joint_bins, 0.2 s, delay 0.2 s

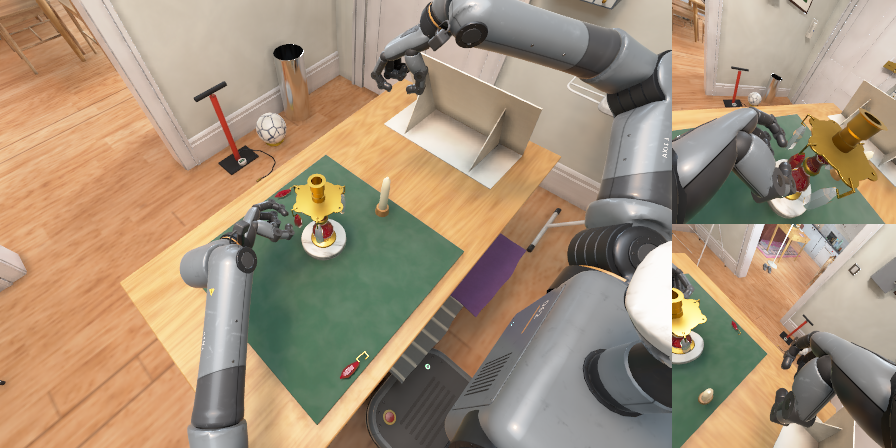R joints 109 89 -78 105 101 -81 32, 571 -274 341, -11 -4 -99, 98 16 -11, 16, tips 17 23 107, 26 69 109, 6 44 74, -13 40 66. L joints 51 58 -38 101 106 -51 45, 603 48 159, -36 -78 -51, -93 33 16, 11, tips 17 -27 108, 26 -65 109, 6 -44 75, -13 -40 66. Torso joints 584. Camera 240 243 762, 39 -37 -84, -72 -70 -3

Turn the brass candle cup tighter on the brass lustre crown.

128 128 128 128 128 128 128 43 128 128 128 128 128 128 128 128 128 128 128 128 128 128 128 128 128 128 128 30 128 128 128 128 128 128 128 128 128 128 128 128 128
